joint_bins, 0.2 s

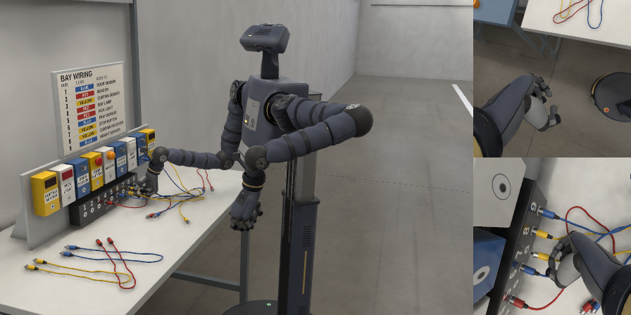R joints 7 12 -7 100 1 -85 154, 548 -276 38, 77 22 -60, -40 -55 -73, 0, tips 17 36 106, 19 54 108, 7 45 63, -10 43 56, -21 42 51. L joints 58 104 -74 110 97 -66 18, 310 492 209, -49 -21 -84, -84 -12 52, 11, tips 17 -29 107, 18 -65 107, 7 -44 74, -10 -41 66, -21 -39 59. Torso joints 831. Base. Camera 797 1677 803, -33 -90 -29, -94 34 2

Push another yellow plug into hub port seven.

130 125 129 126 122 126 135 0 128 128 128 128 128 128 128 128 128 128 128 128 128 128 128 128 128 128 128 128 128 128 28 128 128 128 128 128 128 128 128 128 128 128 128 128 128 128 128 128 128 128
